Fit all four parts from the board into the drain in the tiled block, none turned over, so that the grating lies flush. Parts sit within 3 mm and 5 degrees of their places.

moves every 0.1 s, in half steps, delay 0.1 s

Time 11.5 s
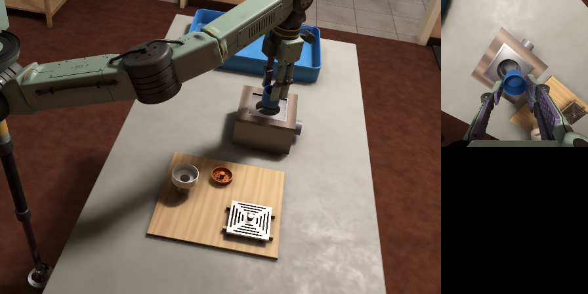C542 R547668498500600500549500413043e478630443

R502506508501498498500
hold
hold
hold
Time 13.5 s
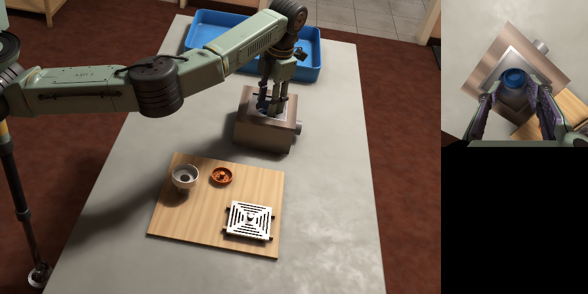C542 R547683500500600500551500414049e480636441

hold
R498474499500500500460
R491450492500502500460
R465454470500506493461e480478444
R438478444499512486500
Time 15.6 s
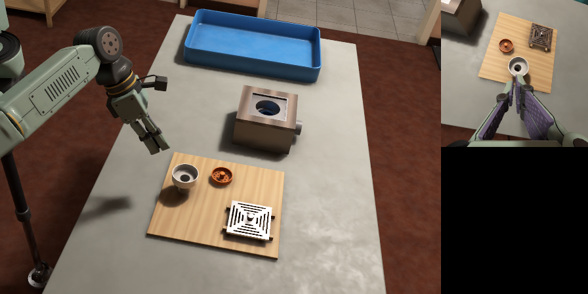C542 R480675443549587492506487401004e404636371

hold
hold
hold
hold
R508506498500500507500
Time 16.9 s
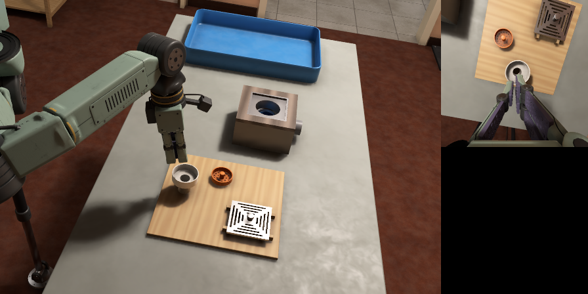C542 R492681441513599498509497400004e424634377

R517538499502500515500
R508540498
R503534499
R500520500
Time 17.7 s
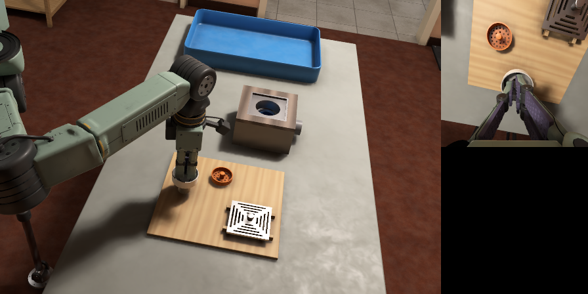C542 R497691441500600500509500400004e431638379

hold
hold
hold
hold
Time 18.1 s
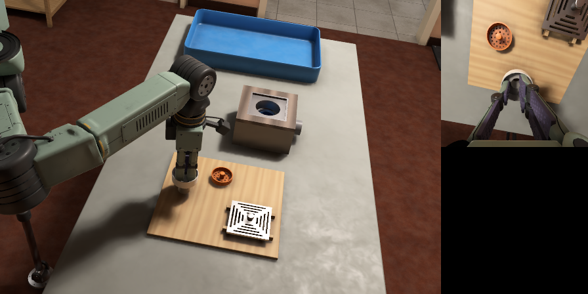C542 R497691441500600500509500400022e431638379

hold
hold
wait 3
R502474504
R504448505
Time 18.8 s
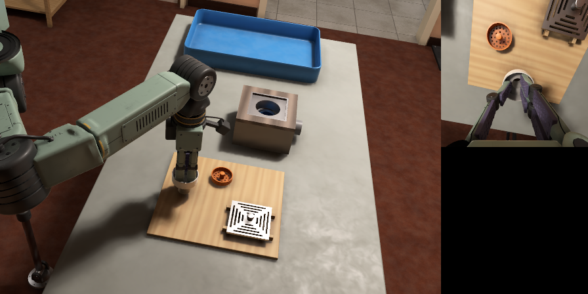C542 R497690441500600500509500400025e432637379

R507422509
R511410513
R522412529500496500500
R536426545500492500500
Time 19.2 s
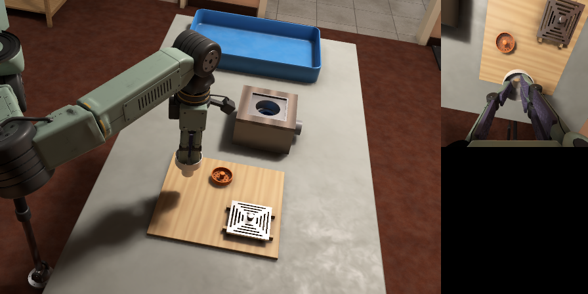C542 R499673443500600500509500400025e435628384

R551454563500488500500
R560480575500484500500
R562496579500482500500
R565502583500482500500
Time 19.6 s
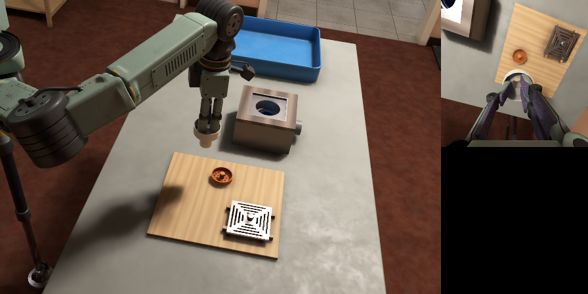C542 R510664457500600500519500402025e450624397

R565504583498482499500
R565504583499482497500
R564502580501482498500
R565502578501482498500
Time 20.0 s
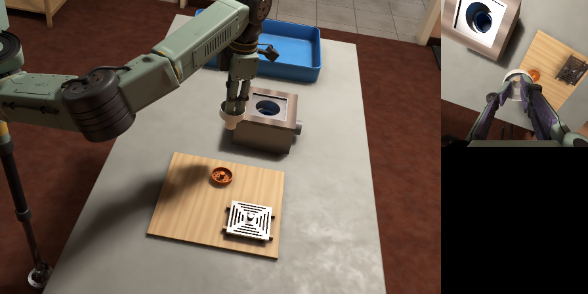C542 R524664475499600500532500405025e465625414

R564504580501482498500
R566506581499482497500
R564506580499484497500
R560506575499484497500
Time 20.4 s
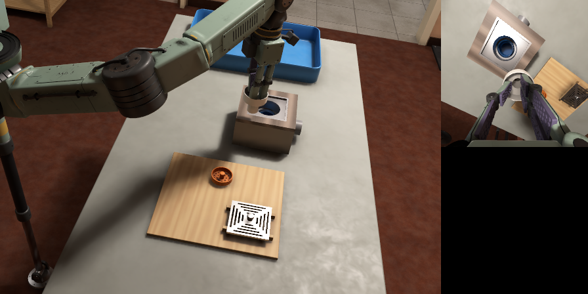C542 R536665490499600500543500410025e473626430

R544518554501488498500
R526530530499494497500
R513524510
R503510502
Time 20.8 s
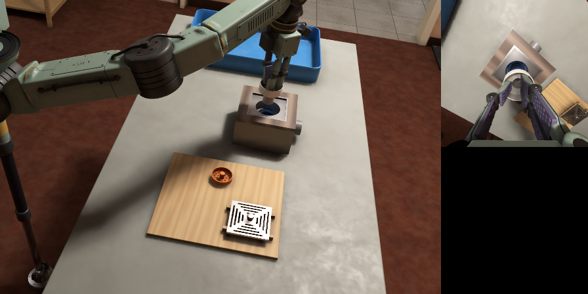C542 R545668502499600500551500414025e478629446

R500502500501500498500
hold
hold
hold
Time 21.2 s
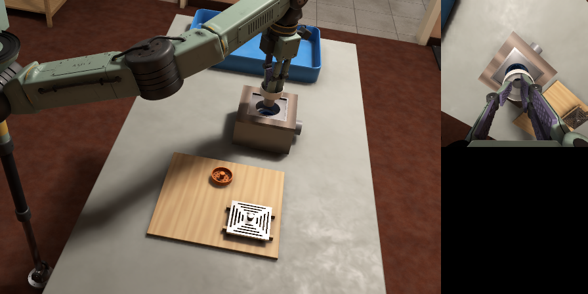C542 R546669502500600500551500414025e478630446

R502518501
R502536501
R502548501
R500550500
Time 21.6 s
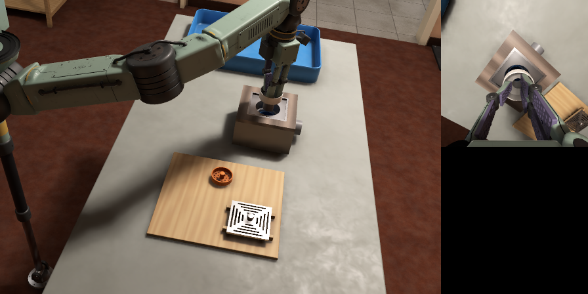C542 R546676502500600500551500414025e479633445

R500550500
R500546500
R500540500
R500528500
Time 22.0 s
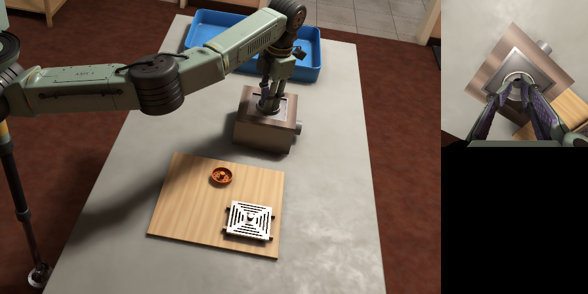C542 R546686502500600500551500414025e480637442

R500516500
hold
R500502500
hold
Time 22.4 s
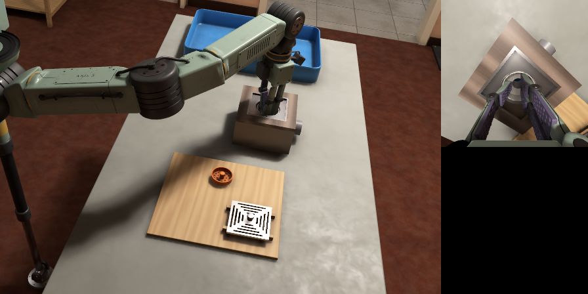C542 R546687502500600500551500414025e480638442

R500502500500500500490
R500502500500500500490
R500502500500500500490
R500500500500500500485
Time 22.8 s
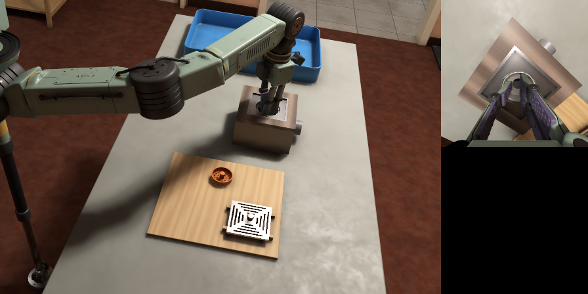C542 R546688502500600500551500414017e480638442

hold
hold
hold
hold
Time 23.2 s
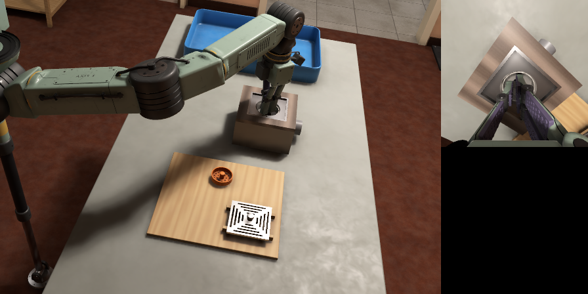C542 R546688502500600500551500414005e480638442

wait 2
R500476500
R498452496
R482440480501502494500
R465444458503506488500
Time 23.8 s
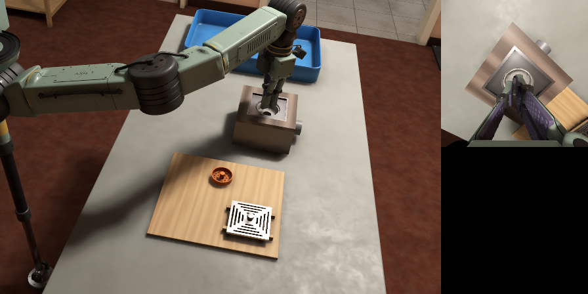C542 R545681502501600500551499414005e480636442

R448468439502510480500e461476390
R438490428503514479500
R435500426503514479500
R434502423503514479500
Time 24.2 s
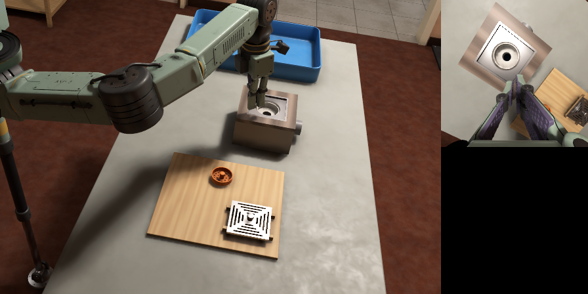C542 R532675486518598501542493409005e467629415

R432502422503514476500
R432502422503514476500
R431502424503514479500
R432502422503514479500
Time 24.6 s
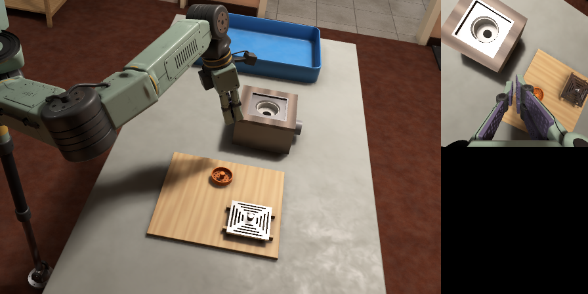C542 R517675470536593500530489405005e448627393

R436502424503514479500e402514425
R436502427503514479500e400520433
R446500438501512482500e411518447
R457500451501508487500
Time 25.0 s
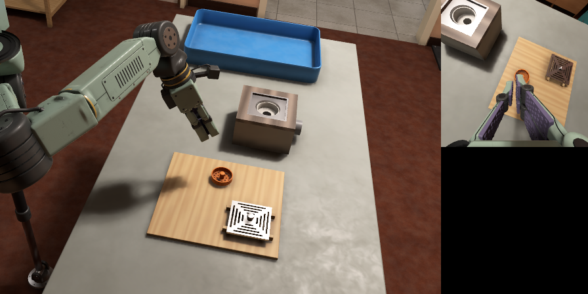C542 R504675455551586498519487403005e427630379

R477502472500506493500
R493502491
hold
hold
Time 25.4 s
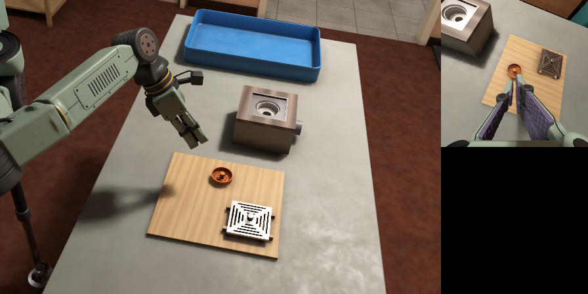C542 R501676452554584497516486402005e422632377

R508510498501500510517
R519520500500500519500
R531528500501500526500
R535532500502498532500
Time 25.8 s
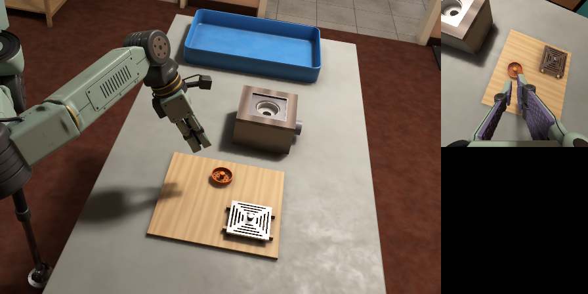C542 R504678452546589497517488402013e425632378

R538534499503500534500
R538536499502500536500
R536534498501500533500
R536536498501500533500
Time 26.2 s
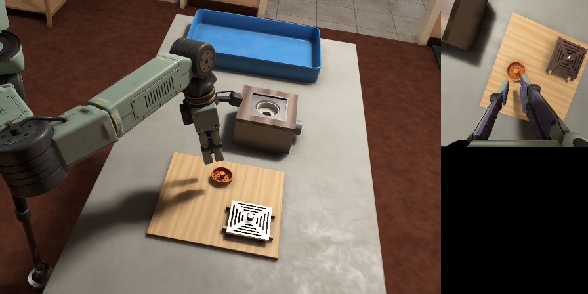C542 R512686451521598499520495402022e437633383

R532538501501500529500
R527542502500500523500
R514540499499500513500
R505534499
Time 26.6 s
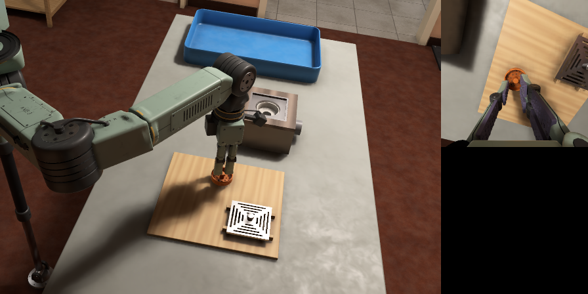C542 R518696451500600500521500402022e451638391

R500520500
R500506500501500498500
R500502500
hold
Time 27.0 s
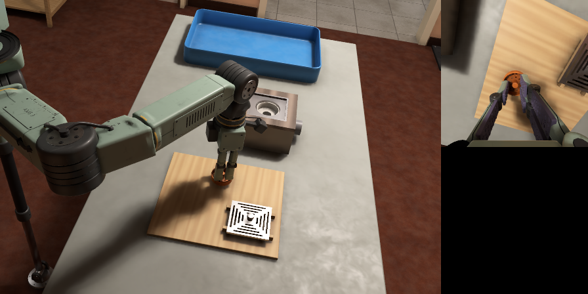C542 R518698451500600500521500402022e451640391

R500502500500500500485
hold
hold
hold
hold
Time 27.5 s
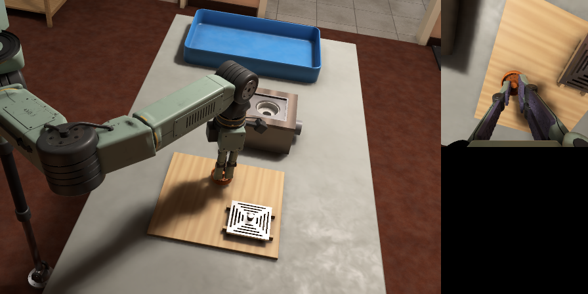C542 R518698451500600500521500402011e451640391

hold
hold
hold
hold
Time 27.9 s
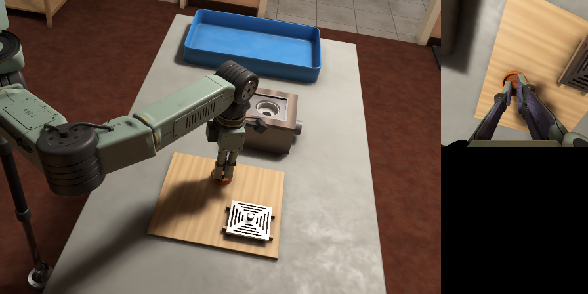C542 R518698451500600500521500402009e451640391

hold
R501476503
R503448507
R506420510
R509408517
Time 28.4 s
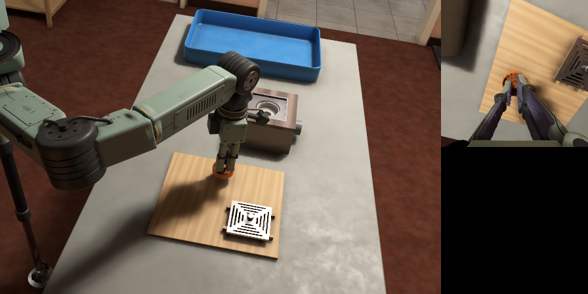C542 R519691452500600500520500402009e451637392

R520408533500496500500
R529424552500492500500
R540456570500486500500
R548480584500482500500
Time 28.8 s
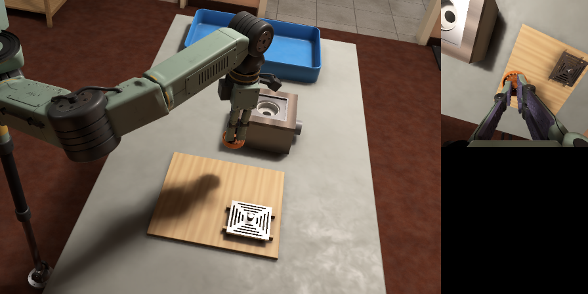C542 R524673460500600500524500403009e455629399

R550498588500482500500
R551502591500482500500
R551504594500482500500
R552506592499482497500
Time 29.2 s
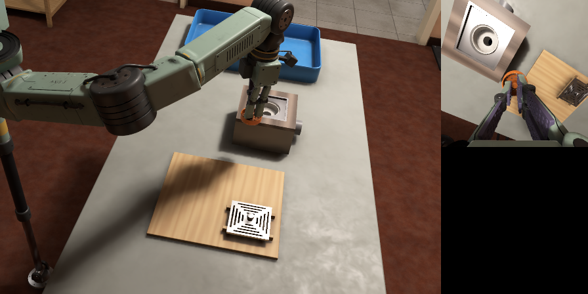C542 R535672479499600500538501407009e468628417

R552506589499482497500
R549506585501482498500
R536518564501486498500
R521530536499492497500
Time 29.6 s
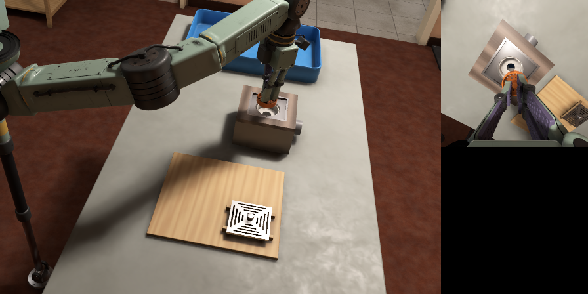C542 R546673499499600500550501413009e478631442

R511524513
hold
R500502500
hold
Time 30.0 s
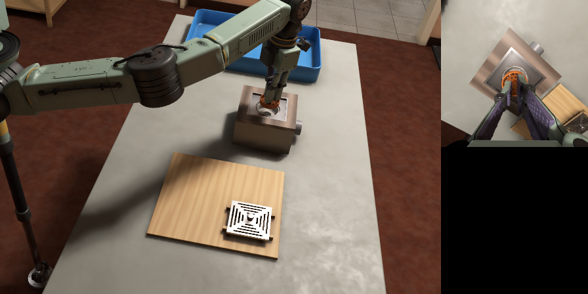C542 R547676501500600500551500414009e479633444

R500502500
R502514501
R502526501
R500530500
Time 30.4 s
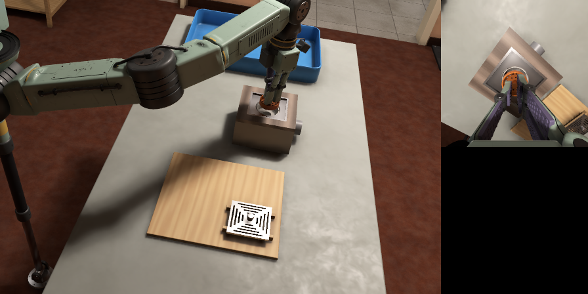C542 R547678501500600500551500414009e479633444

R500526500
R500524500
R500524500
R501514498
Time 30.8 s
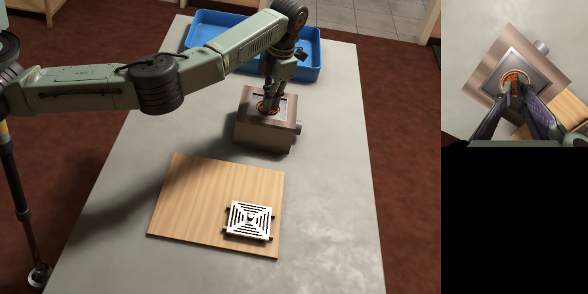C542 R547684501500600500551500414009e480636442

hold
hold
hold
R500502500500500500505
hold
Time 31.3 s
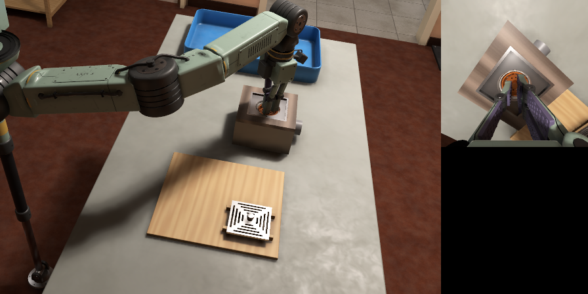C542 R547685501500600500551500414009e480637442

hold
R500502500
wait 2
R500476500
R497452493
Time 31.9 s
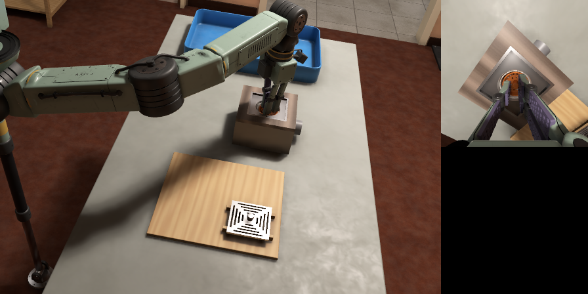C542 R547685501500600500551500414014e480637442

R488446465500502493500
R477462433498504485500
R469482412497506482500
R466494405496506479500e449486386
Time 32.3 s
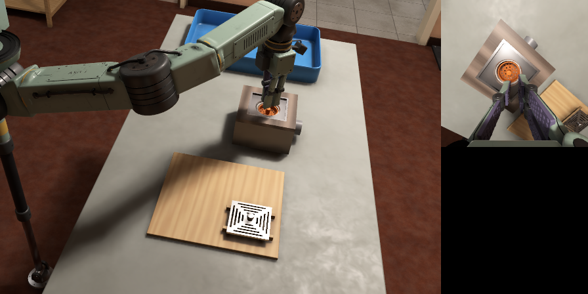C542 R543675491508600498549495413014e473629427

R465500402496506479500
R465500402496506479500
R463500401495506481500
R463502401495504481500e432514408
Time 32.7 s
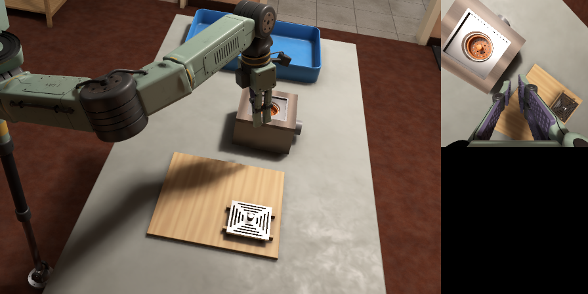C542 R536675470524597495543484411014e459627404

R467502403496504479500e434536412
R466502401496506479500
R465500402495506481500
R464500404495506481500
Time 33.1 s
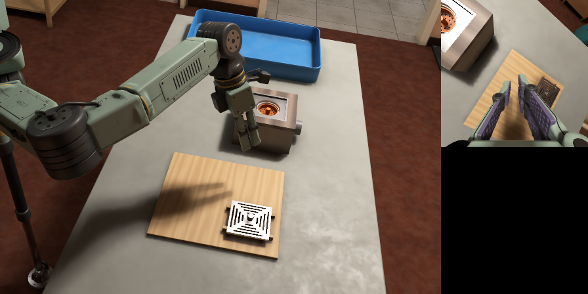C542 R528675449539592490537475410014e442632386

R465502402496506479500
R467502403496506479500
R472500418496506484500
R477500437497504489500
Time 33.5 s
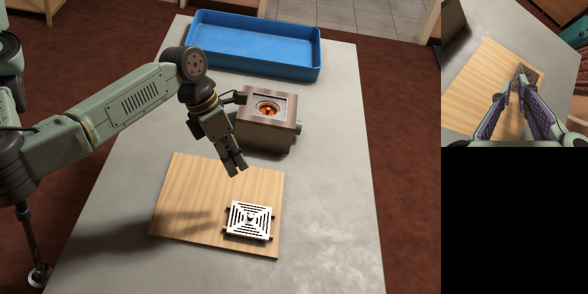C542 R521675431551585486529468410014e425635377

R487500464497502493500
R496500488
hold
hold
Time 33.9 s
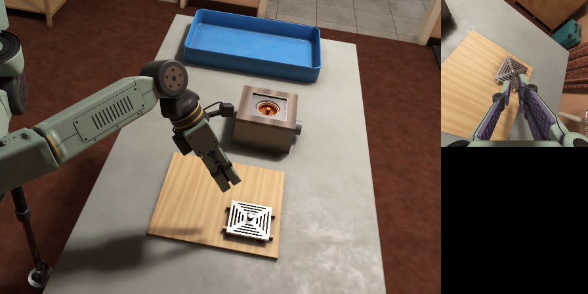C542 R518675422556581484526465410014e416637373

R510508499504500509514
R518518497507500520500
R527526493509500528500
R530530492508500533500
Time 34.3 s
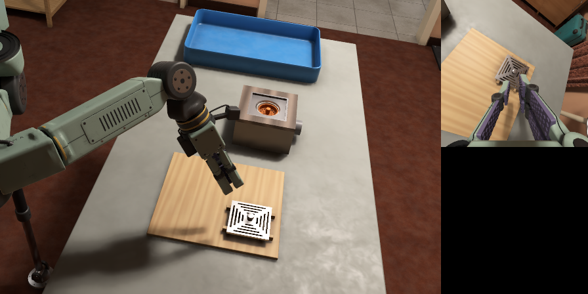C542 R520678421547587487529470409024e422638375

R533532492509500536500
R533532492509500536500
R533532492509500536500
R530530492510500534500
